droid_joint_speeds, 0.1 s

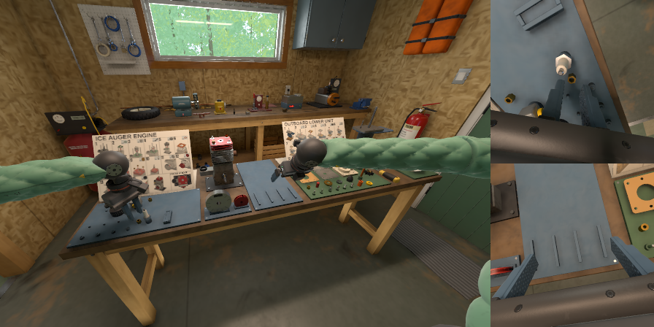R joints 114 73 -114 136 -119 69 -111, 648 -336 126, 57 -1 -82, -1 -100 0, 106. L joints 100 57 -104 119 -88 82 112, 672 259 53, 0 0 -100, -77 64 0, 24. Torso joints 524. Base. Camera 148 -24 518, 84 -23 -50, -26 -97 0

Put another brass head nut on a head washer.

[0.00, 0.00, 0.00, 0.00, 0.00, 0.00, 0.00, 0.04, 0.00, 0.00, 0.00, 0.00, 0.00, 0.00, 0.00, 0.79, 0.000, 0.000, 0.000, 0.00]
